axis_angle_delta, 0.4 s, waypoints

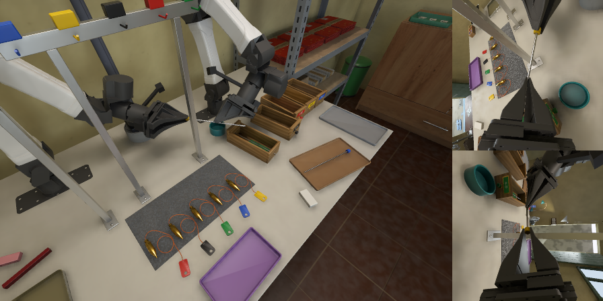R 174 106 908, 74 62 -24, 17 17 97, 11. L 231 189 894, 13 -75 -64, -72 37 -59, 3. Camera 650 -97 1301, -54 41 -74, 62 78 -2

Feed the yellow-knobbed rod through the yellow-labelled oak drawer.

right position: 0.0 0.0 0.0; rotation: -0.08 -0.39 -0.92 0.1; gripper: 0.6
left position: -0.2 0.0 0.0; rotation: -0.30 0.81 -0.51 0.3; gripper: 2.6
